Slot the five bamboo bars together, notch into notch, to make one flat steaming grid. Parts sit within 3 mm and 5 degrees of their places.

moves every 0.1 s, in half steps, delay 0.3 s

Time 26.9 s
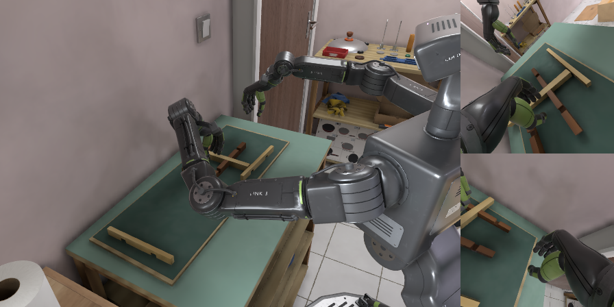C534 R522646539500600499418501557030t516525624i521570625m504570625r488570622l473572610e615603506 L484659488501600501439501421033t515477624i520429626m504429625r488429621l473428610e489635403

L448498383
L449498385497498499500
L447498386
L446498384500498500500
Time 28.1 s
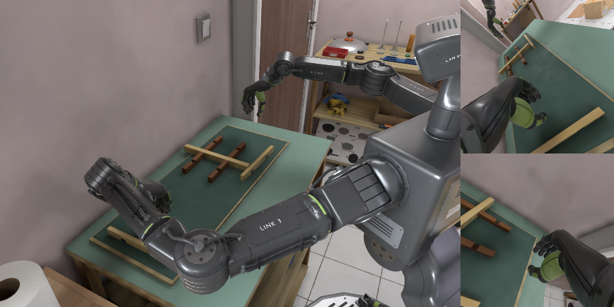C534 R522646539500600499418501557030t516525624i521570625m504570625r488570622l473572610e616603506 L449659412500600501442500418033t515477624i520429626m504429625r488429621l473428610e488621348

L492498473
L497498484
L500498491
hold
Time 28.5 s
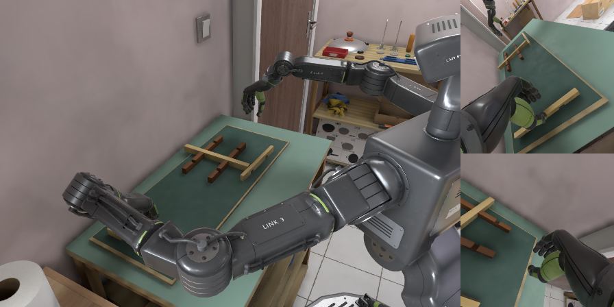C534 R522646539500600499418501557030t516525624i521570625m504570625r488570622l473572610e615604506 L444659402500600500443500418033t515477624i520429626m504429625r488429621l473428610e489617344

hold
hold
L502506499
L501518497
L501528497
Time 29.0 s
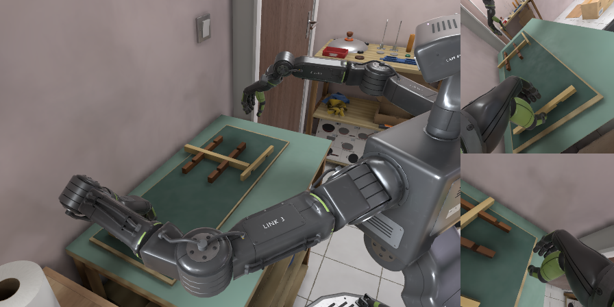C534 R522646539500600499418501557030t516525624i521570625m504570625r488570622l473572610e615604506 L443659400500600500443500418033t515477624i520429626m504429625r488429621l473428610e489617344

L504532498
L504526500
L504516498501500502500
L502506499
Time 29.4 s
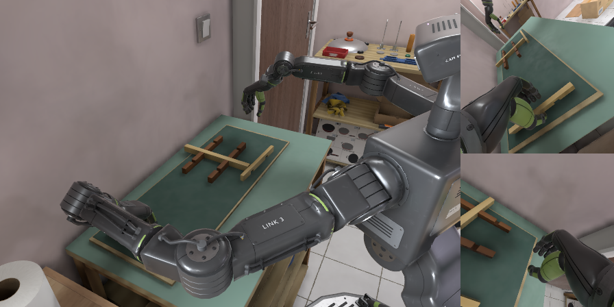C534 R522646539500600499418501557030t516525624i521570625m504570625r488570622l473572610e615604506 L443664399500600500443500418033t515477624i520429626m504429625r488429621l473428610e489618344

hold
hold
hold
Lt500495500i501506500m500505500r500504500l500504500
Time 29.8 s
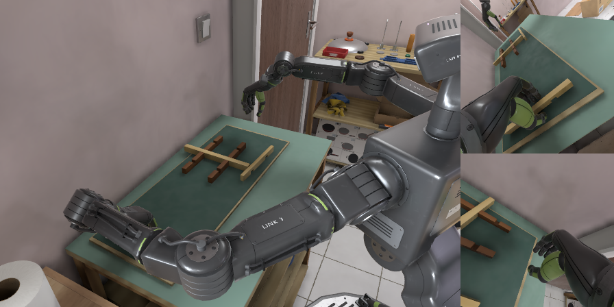C534 R522646539500600499418501557030t516525624i521570625m504570625r488570622l473572610e615604506 L443668399500600500443500418033t515477624i520429626m504429625r488429621l473428610e489618343

hold
Lt500495500i500506500m500505500r500504500l500505500
Lt500496500i500506500m500506500r500504500l500505500
L504498498t500496500i500506500m500505500r500504500l500506500
Lt500496500i500506500m500506500r500504500l500506500
Lt500496500i500506500m500506500r500504500l500506500
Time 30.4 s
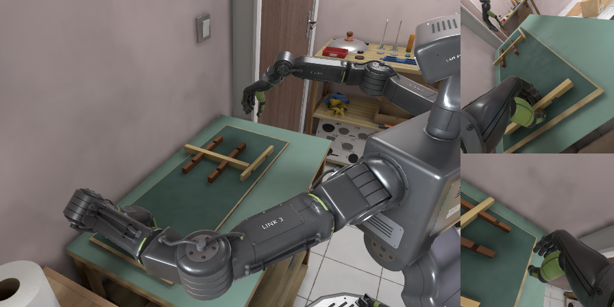C534 R522646539500600499418501557030t516525624i521570625m504570625r488570622l473572610e615604506 L443668399500600500443500418022t515472624i521435626m504434626r488433621l473432610e489618344

Lt499496500i500507500m500506500r500504500l500506500
Lt499500500i500501500m500506500r500504500l500506499
Lt500498499i500504498m500501499r500507500l500507499
Lt501492498i499506498m500501499r500510500l500505500
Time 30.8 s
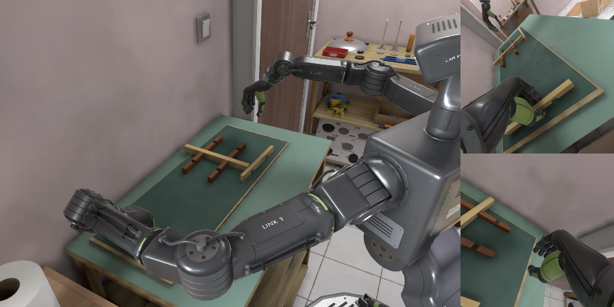C534 R522646539500600499418501557030t516525624i521570625m504570625r488570622l473572610e615604506 L443668399500600500443500418011t516468625i521442626m504442626r488438621l472439610e489618343

Lt501487496i499507497m500501498
Lt501486496i499508498m500503499r500501500
Lt501486496r500502499
L504492500i500508497
